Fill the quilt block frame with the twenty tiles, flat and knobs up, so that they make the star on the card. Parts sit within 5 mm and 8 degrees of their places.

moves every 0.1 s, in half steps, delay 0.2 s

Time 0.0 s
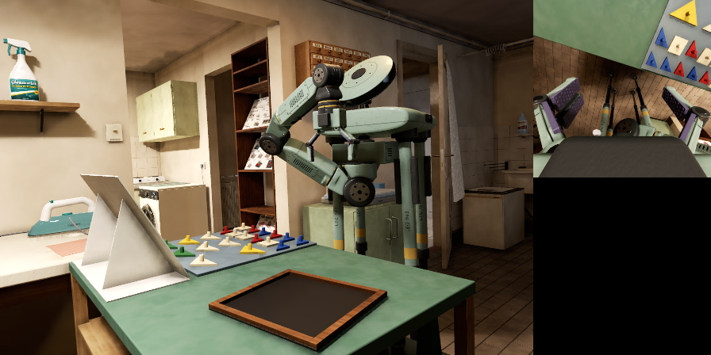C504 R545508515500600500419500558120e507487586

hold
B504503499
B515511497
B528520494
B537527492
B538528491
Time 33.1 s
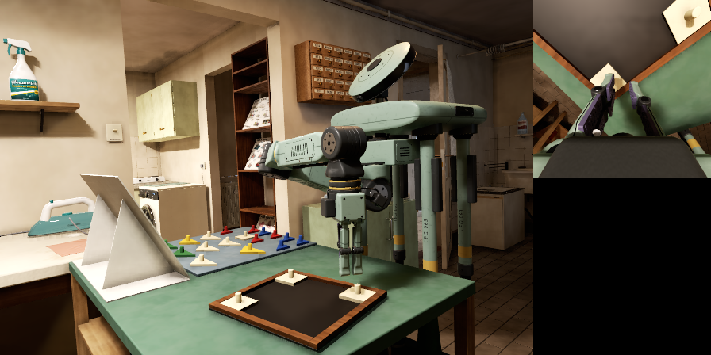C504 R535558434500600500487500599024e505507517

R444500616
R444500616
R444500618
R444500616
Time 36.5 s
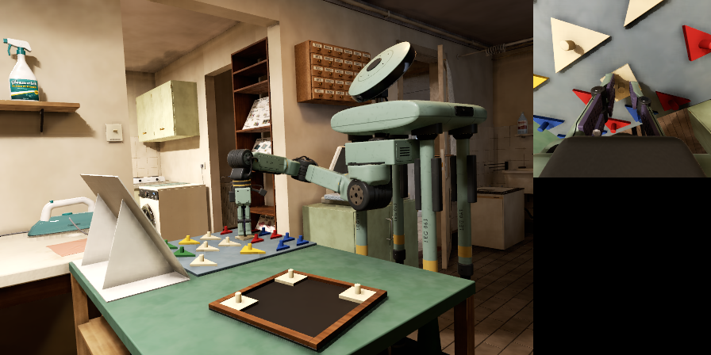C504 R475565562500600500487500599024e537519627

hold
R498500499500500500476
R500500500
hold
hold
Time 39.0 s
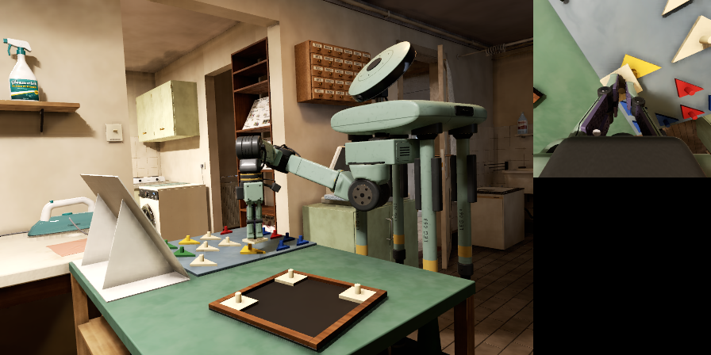C504 R487557508500600501480499598010e512506598

R526500371e456514383
R528500367499496502500e459524374
R527500369500496500500e474510373
R529500370498496499500
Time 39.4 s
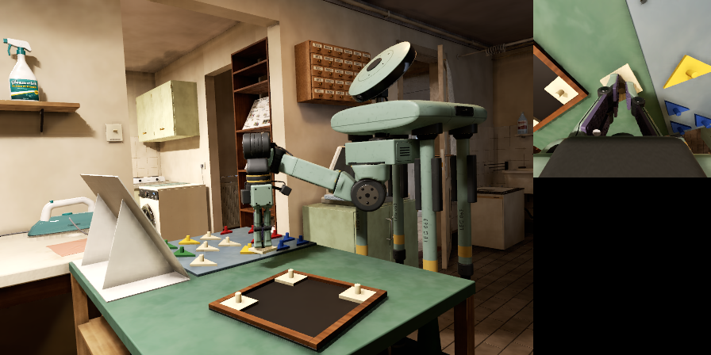C504 R493557481500600501478500598010e501505574

R529500370497496501500
R527502369497496501500
R526500367497496501500
R527500369497496501500
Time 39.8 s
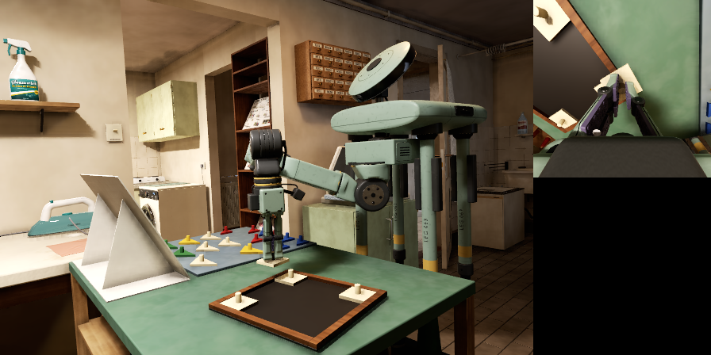C504 R499557453500600501475499597010e498506546

R527500369497496501500
R526500371497496501500
R524502370499496502500
R524506379499496504500
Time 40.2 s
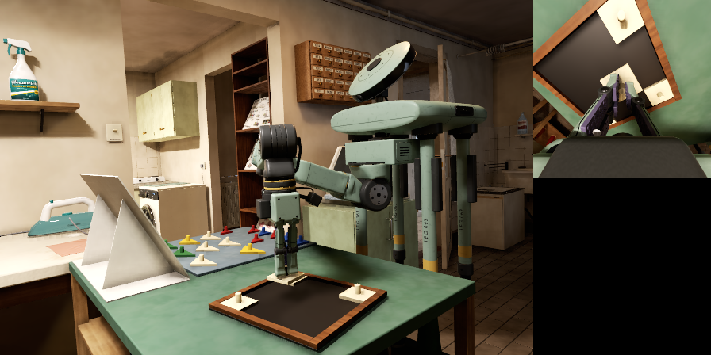C504 R505557422501600501472500596010e507509511

R522508389497496503500e587514387
R517510413e580512410
R509510441497498501500
R503506469
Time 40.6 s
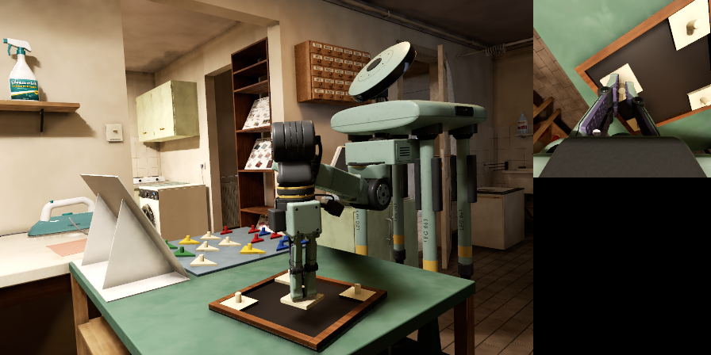C504 R510558401501600501470499595010e520512491

hold
hold
hold
hold
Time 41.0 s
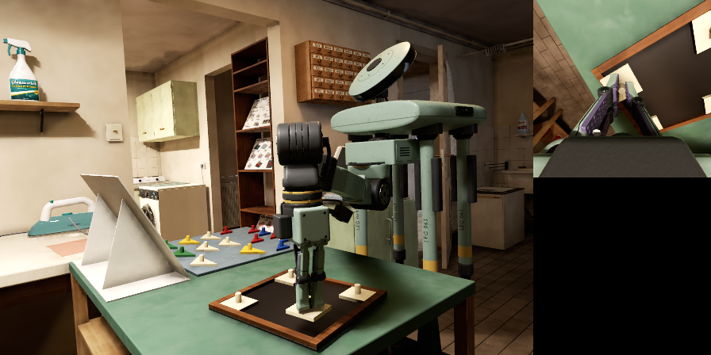C504 R511559395500600500469500595010e529514482

hold
hold
R500512500500502500500
R501522498500504500500
R498526499500504500500
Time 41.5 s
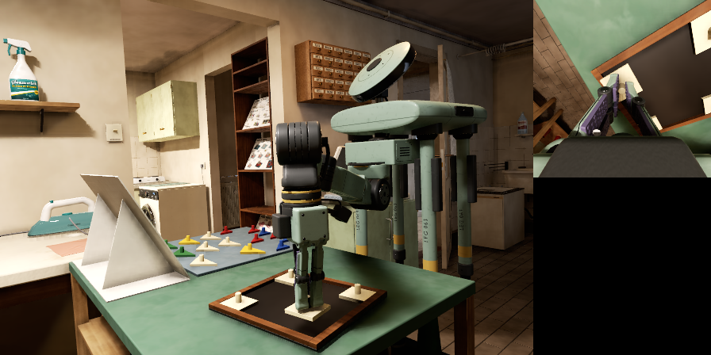C504 R511559395500600500469500595010e529514482

R500524500
R500520500
R500516500
R499512497
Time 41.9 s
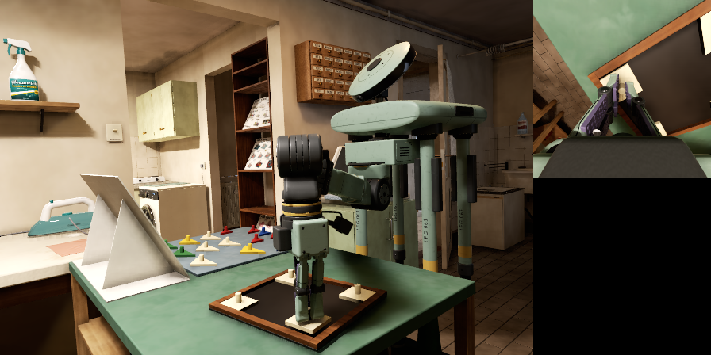C504 R511565395500600500471500596010e527516483

R500508496
R501504496
hold
hold
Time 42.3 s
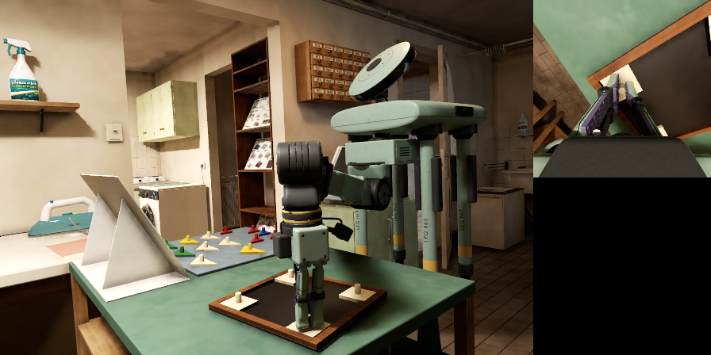C504 R511567395500600500471500596010e527517483

R501502498500500500515
R501502498500500500514
hold
hold
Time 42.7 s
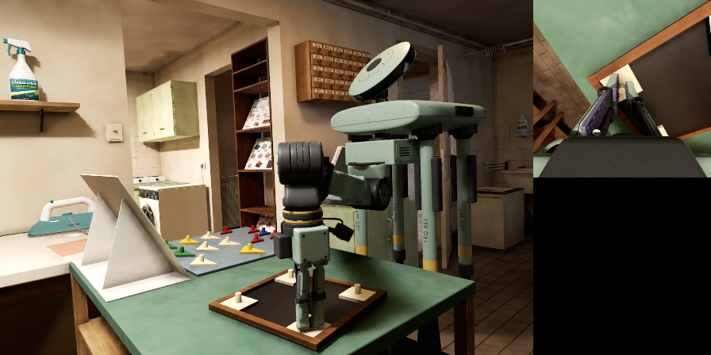C504 R511567394500600500471500596012e527517483

hold
hold
R500496500
R500482500
R499466502
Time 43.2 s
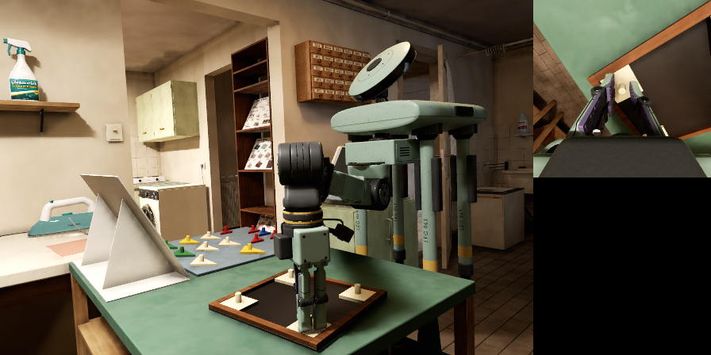C504 R511567394500600500471500596024e527517482

R495464509
R489470519
R475480538
R462488556
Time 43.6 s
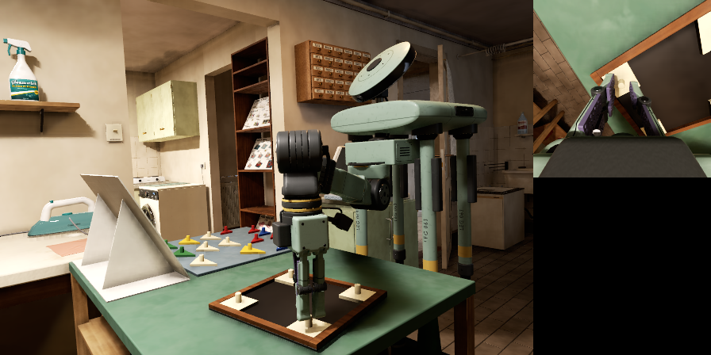C504 R511561395500600500471500596024e528515482

R447494581
R440496593
R435498600
R434500604
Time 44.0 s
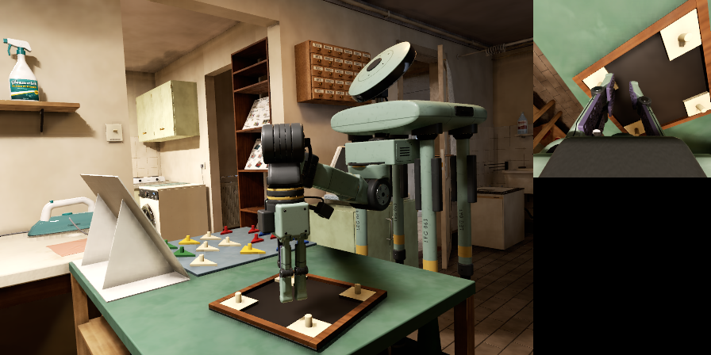C504 R502558409500600500471500596024e513510501

R434500604
R435500602
R434500604
R434500604
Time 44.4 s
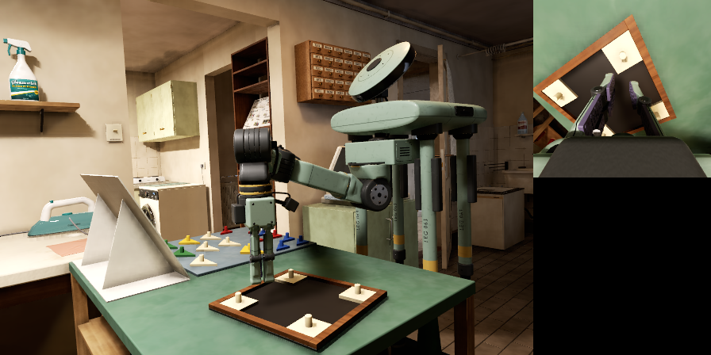C504 R490558428500600499471500596024e504509517

R435500602
R435500600e488496585
R437502600e494494581
R434500604
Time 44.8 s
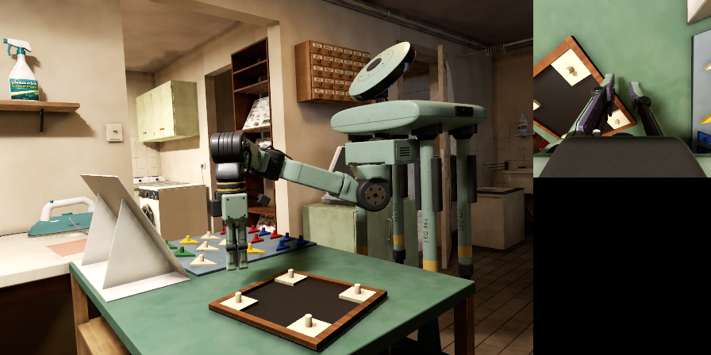C504 R476558450500600499471501596024e498508537

R434500604
R435502602
R439504595
R445506584
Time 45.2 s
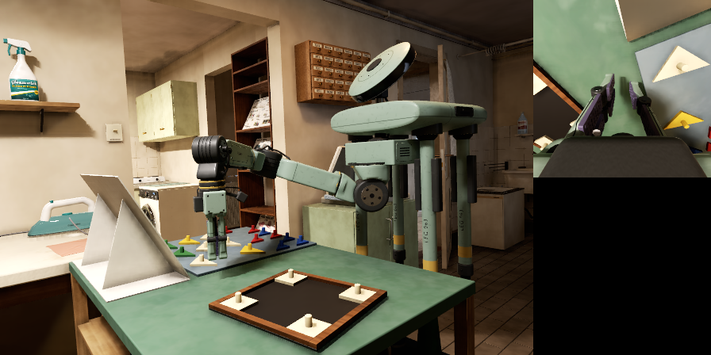C504 R461558474500600500471500596024e497509558

R459510566
R469512548
R485508522
hold
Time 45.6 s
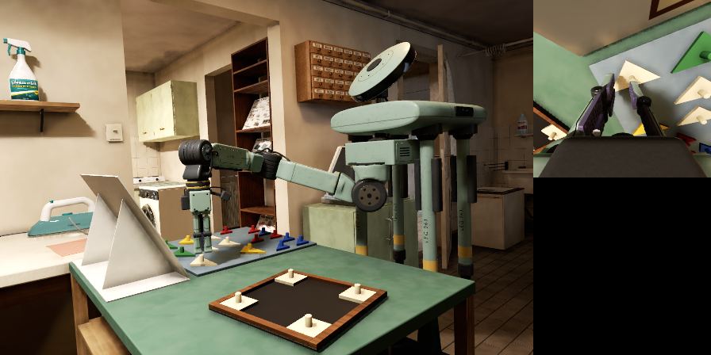C504 R451559490500600500471500596024e498510566

R500500500
hold
hold
hold
hold
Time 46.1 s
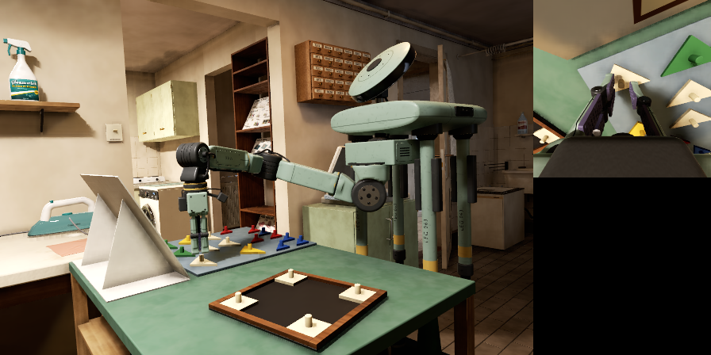C504 R449560493500600500471500596024e498511568

R503514499
R503526499
R502530501
R501522503
R502512501
R500504500
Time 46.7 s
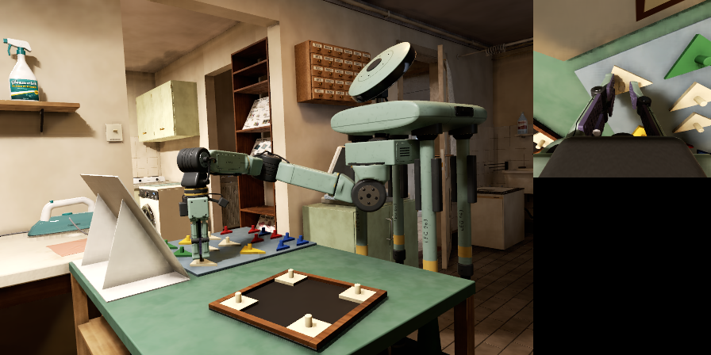C504 R450564492500600500471500596024e497512569

hold
hold
R500500500500500500476
hold
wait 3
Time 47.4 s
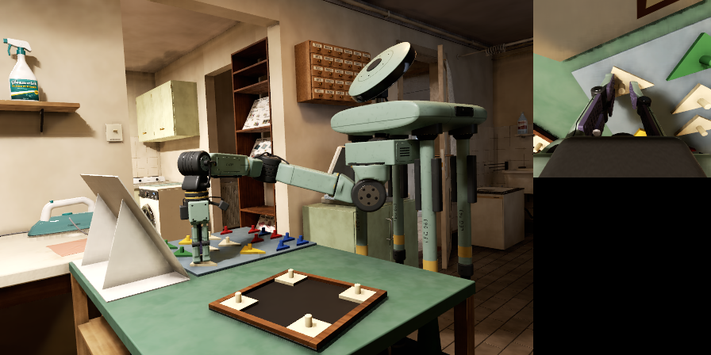C504 R450566493500600500471500596024e497513569

hold
hold
hold
hold
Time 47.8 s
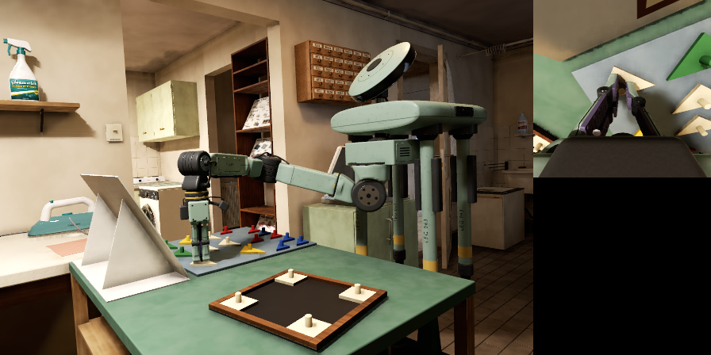C504 R450566493500600500471500596011e497513569

hold
hold
hold
R500490500
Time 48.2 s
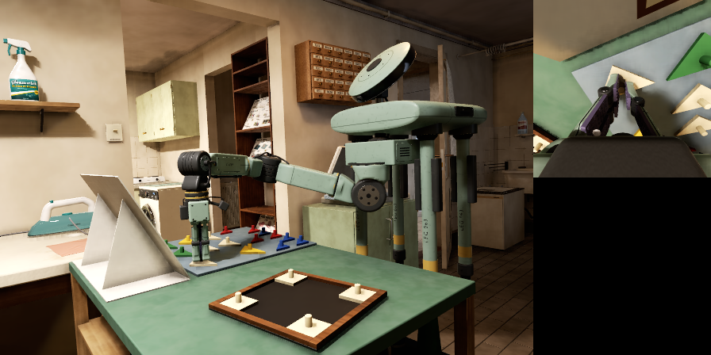C504 R450566493500600500471500596009e497513569

R500472500
R503460497500504500500
R510464489500508500500
R525472473500516500500
